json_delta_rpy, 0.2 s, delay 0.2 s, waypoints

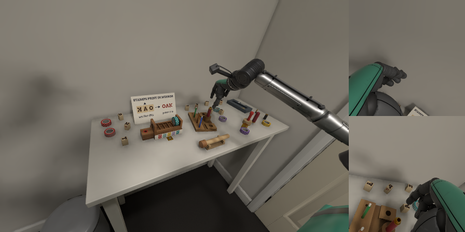R 595 -447 139, 21 4 -98, 86 -48 17, 41, tips 15 8 124, 15 85 126, 6 43 74, -10 40 66, -22 39 60. L 454 80 413, 54 -78 -31, -80 -60 9, 96, tips 15 12 123, 21 -106 124, 4 -106 125, -13 -107 122, -28 -104 102. Base. Head -25 21. Camera 197 -39 387, 73 -40 -55, -41 -91 11

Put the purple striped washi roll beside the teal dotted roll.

{"right": {"position": {"x": -1.5, "y": -49.9, "z": -20.9}, "rotation": {"roll": 13.6, "pitch": -5.2, "yaw": -6.9}, "grip": 0.44, "thumb": {"thumb_x": 0.0, "thumb_y": 0.3, "thumb_z": 0.0}, "index": {"index_x": 0.0, "index_y": -0.1, "index_z": 0.0}, "middle": {"middle_x": 0.0, "middle_y": 0.1, "middle_z": -0.6}, "ring": {"ring_x": 0.0, "ring_y": 0.1, "ring_z": -0.5}, "little": {"little_x": 0.2, "little_y": -0.3, "little_z": -0.4}}, "left": {"position": {"x": 0.4, "y": 0.2, "z": 0.2}}, "base": {"forward": 0.2, "left": -1.0, "turn_left": 0.0}, "head": {"pan": -0.1, "tilt": -0.1}}
